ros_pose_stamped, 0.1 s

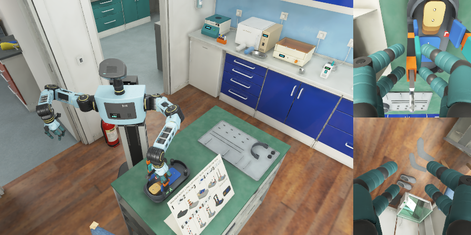R 253 -401 234, 0 0 -100, 26 97 0, 37, tips 19 -27 132, 19 27 131, -19 27 131, -19 -27 131. L 565 288 240, -13 10 -99, -69 -72 2, 20, tips 19 18 131, 19 -18 131, -19 -18 131, -19 18 131. Base. Camera 1281 365 1314, -74 0 -67, 1 100 -1
right_pose: {position: {x: 0.2526, y: -0.4011, z: 0.2335}, orientation: {x: 0.130, y: 0.992, z: 0.001, w: 0.001}}
right_gripper: {position: 0.0370}
right_thumb: {thumb_x: 0.0186, thumb_y: -0.0266, thumb_z: 0.1315}
right_index: {index_x: 0.0186, index_y: 0.0266, index_z: 0.1309}
right_middle: {middle_x: -0.0186, middle_y: 0.0267, middle_z: 0.1312}
right_ring: {ring_x: -0.0186, ring_y: -0.0267, ring_z: 0.1313}
left_pose: {position: {x: 0.5649, y: 0.2884, z: 0.2404}, orientation: {x: -0.924, y: 0.373, z: 0.078, w: 0.022}}
left_gripper: {position: 0.0198}
left_thumb: {thumb_x: 0.0185, thumb_y: 0.0184, thumb_z: 0.1312}
left_index: {index_x: 0.0186, index_y: -0.0176, index_z: 0.1311}
left_middle: {middle_x: -0.0186, middle_y: -0.0178, middle_z: 0.1312}
left_ring: {ring_x: -0.0186, ring_y: 0.0176, ring_z: 0.1310}
base: {forward: 0.0000, left: 0.0000, turn_left: 0.000}

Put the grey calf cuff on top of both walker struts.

right_pose: {position: {x: 0.2527, y: -0.4009, z: 0.2336}, orientation: {x: 0.130, y: 0.992, z: 0.001, w: 0.000}}
right_gripper: {position: 0.0372}
right_index: {index_x: 0.0186, index_y: 0.0267, index_z: 0.1308}
right_middle: {middle_x: -0.0186, middle_y: 0.0268, middle_z: 0.1312}
right_ring: {ring_x: -0.0186, ring_y: -0.0268, ring_z: 0.1312}
left_pose: {position: {x: 0.5652, y: 0.2887, z: 0.2406}, orientation: {x: -0.924, y: 0.373, z: 0.077, w: 0.021}}
left_gripper: {position: 0.0242}
left_thumb: {thumb_x: 0.0185, thumb_y: 0.0198, thumb_z: 0.1314}
left_index: {index_x: 0.0186, index_y: -0.0207, index_z: 0.1314}
left_middle: {middle_x: -0.0186, middle_y: -0.0200, middle_z: 0.1313}
left_ring: {ring_x: -0.0186, ring_y: 0.0210, ring_z: 0.1312}
base: {forward: -0.0001, left: 0.0001, turn_left: 0.000}
